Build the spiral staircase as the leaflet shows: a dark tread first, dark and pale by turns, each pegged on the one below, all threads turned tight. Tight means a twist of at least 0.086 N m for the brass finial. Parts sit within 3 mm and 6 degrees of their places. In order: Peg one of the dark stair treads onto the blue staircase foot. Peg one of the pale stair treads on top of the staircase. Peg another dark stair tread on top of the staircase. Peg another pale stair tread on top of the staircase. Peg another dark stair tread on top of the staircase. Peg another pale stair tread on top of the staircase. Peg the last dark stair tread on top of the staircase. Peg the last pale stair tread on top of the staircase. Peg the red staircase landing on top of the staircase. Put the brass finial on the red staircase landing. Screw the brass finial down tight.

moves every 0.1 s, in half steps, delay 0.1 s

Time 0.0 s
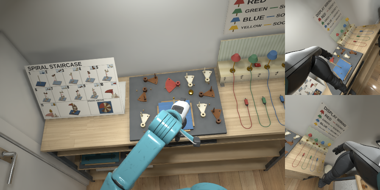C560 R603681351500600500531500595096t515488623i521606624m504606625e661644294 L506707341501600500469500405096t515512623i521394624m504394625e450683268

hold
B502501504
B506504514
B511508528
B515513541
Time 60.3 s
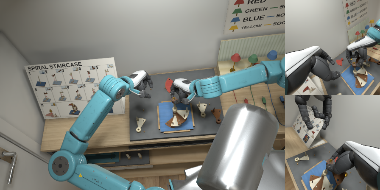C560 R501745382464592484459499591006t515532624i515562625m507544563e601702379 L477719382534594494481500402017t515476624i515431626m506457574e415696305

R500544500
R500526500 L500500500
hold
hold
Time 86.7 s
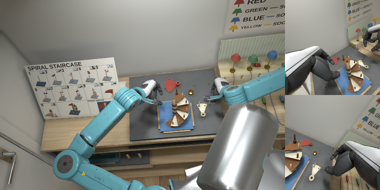C560 R540751387472596506521500598016t515525624i516569625m506544574e620698376 L484733382540592496488500401016t515475624i515431625m506456574e415703306

R469580469507528518500e442570502 L415436490500510508500e484468463
R477568475505522514500e454560496 L430446491500508506500
R485554483502514508500e470546493 L448462492500506504500
R494534492502506504500e484526495 L472478497
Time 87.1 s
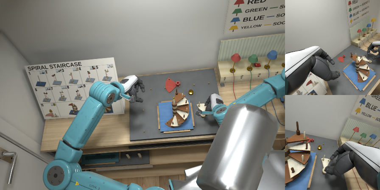C560 R533768381463592516539500592016t515525624i516569625m506544574e607714376 L467720379535594494481500402016t515475624i515431625m506456574e411696297

R498514496 L490492500
L498498500500500502500
L500500500
R500500500
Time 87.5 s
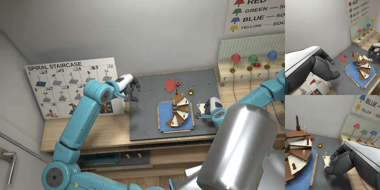C560 R533769380463591516540500592016t515525624i516569625m506544574e606715376 L465718379534594494481500402016t515475624i515431625m506456574e411695297

R500510500
R500522500
R498534500
R498538500
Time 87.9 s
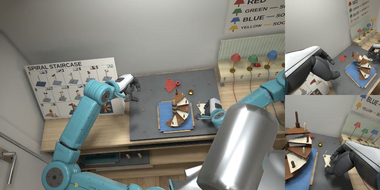C560 R533774380463591516540500592016t515525624i516569625m506544574e606718376 L465718379534594494481500402016t515475624i515431625m506456574e411695297

R500536500
R500528500
R500516500e496504498
R500506500e496498500
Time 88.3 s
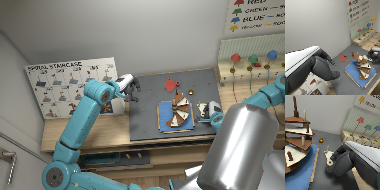C560 R533780380463591516540500592016t515525624i516569625m506544574e606721375 L465718379534594494481500402016t515475624i515431625m506456574e411695297

Re498498500
hold
Rt500501500i499499500
Rt500505500i499495500
Ri500495500
Rt500505500i500494500
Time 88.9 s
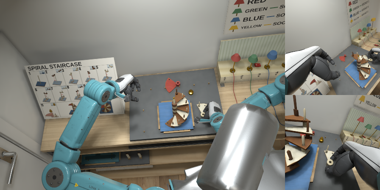C560 R533780380463591516540500592011t515528624i515565626m506544574e606721375 L465718379534594494481500402016t515475624i515431625m506456574e411695297

Rt500504500i501494500
Rt500504500i500494500
Rt500501499i500497499
Rt501507498i501492497m500500498
